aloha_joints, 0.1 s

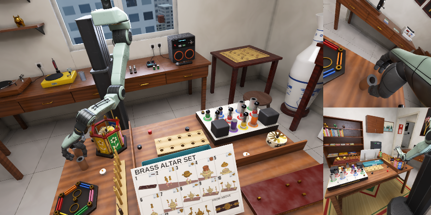R joints 103 40 66 -36 -94 67, -194 -638 109, 0 0 -100, -100 -5 0, 54, tips 19 19 149, 31 93 150, 9 93 150, -13 49 80. Torso joints 598. Base. Camera 312 -1303 818, -2 83 -56, 99 -5 -10
[1.804, 0.704, 1.157, -0.621, -1.637, 1.173, 0.47, 0.019, 0.019, 0.149, 0.031, 0.093, 0.150, 0.009, 0.093, 0.150, -0.013, 0.049, 0.080, 0.598, 0.000, 0.000, 0.000]

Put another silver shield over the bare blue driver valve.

[1.802, 0.708, 1.142, -0.624, -1.640, 1.193, 0.47, 0.019, 0.021, 0.149, 0.031, 0.093, 0.150, 0.009, 0.093, 0.150, -0.013, 0.048, 0.080, 0.598, 0.000, 0.000, 0.000]
